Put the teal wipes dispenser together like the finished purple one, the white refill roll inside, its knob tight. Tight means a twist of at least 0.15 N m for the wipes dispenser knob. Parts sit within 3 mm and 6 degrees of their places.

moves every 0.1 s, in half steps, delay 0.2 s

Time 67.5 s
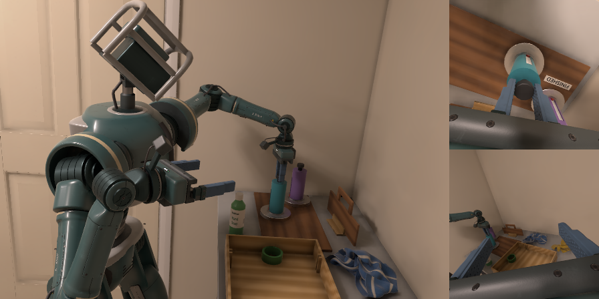C520 R502586457580506560560501420110e436654417 L568662638502600500488500599029e495592653

hold
L500500500500502500514
hold
hold
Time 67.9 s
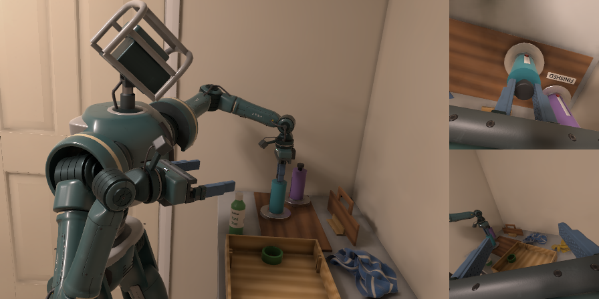C520 R502586457580506560560501420110e436654417 L568662638502600500496500600028e495592653

hold
L500492500500500500528
L500478500
L495458496502498495500e484470502
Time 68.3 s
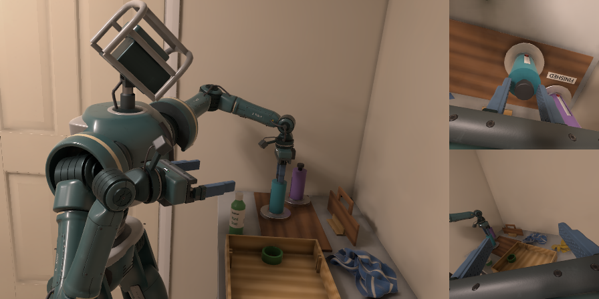C520 R502586457580506560560501420110e436654417 L568662638502600500497500600042e495592653

L483444488506494487500
L471444482509490480500
L461462478512488473500
L456480476513486471500
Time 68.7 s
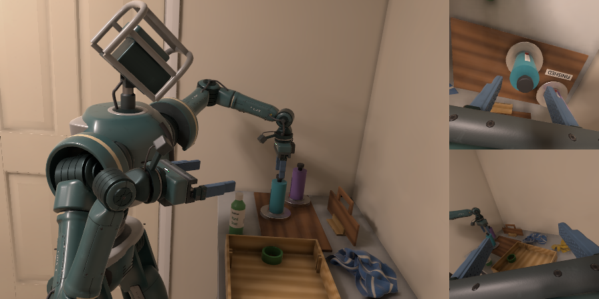C520 R502586457580507560560502420110e436654417 L566654637506600502495498600070e491585653

L454484475513486471500
L456482476513486471500
L456482476511488470500
L463486479509490475500
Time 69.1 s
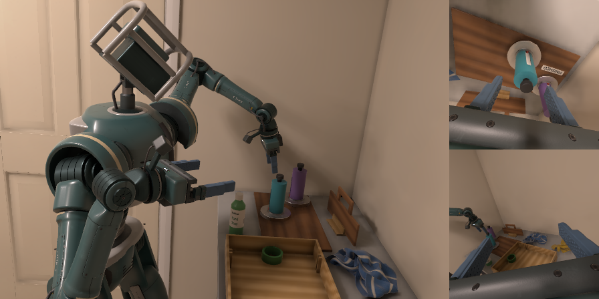C520 R502586457580506560560501420110e436654417 L557648632526596513484491598070e479567650

L474490484507492484500
L486496492504494491500
L495498496
hold
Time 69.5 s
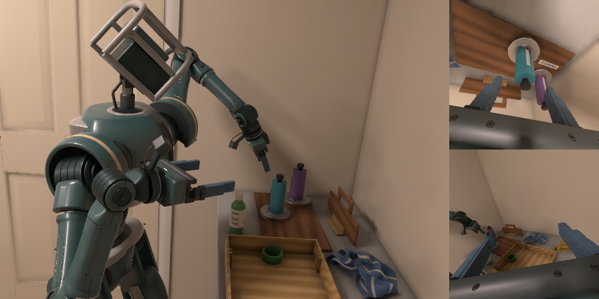C520 R502586457580506560560501420110e436654417 L550645628541588523475487596070e470559646

hold
hold
hold
hold
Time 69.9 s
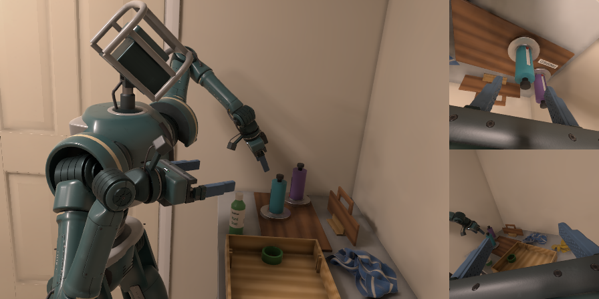C520 R502586457580506560560501420110e436654417 L549644627542588523473487595070e470559646

hold
hold
hold
hold
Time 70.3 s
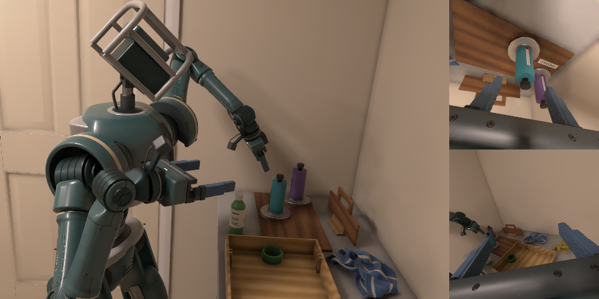C520 R502586457580506560560501420110e436654417 L549644627542588523473487595070e470559646

hold
hold
hold
hold
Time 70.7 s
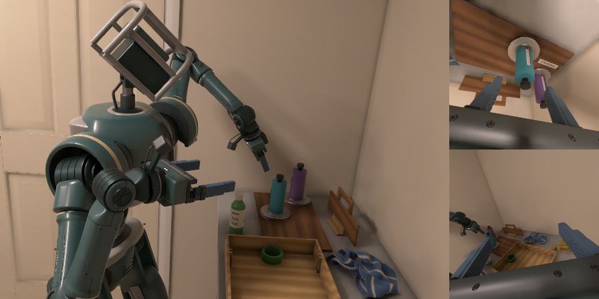C520 R502586457580506560560501420110e436654417 L549644627542588523473487595070e470559646

done
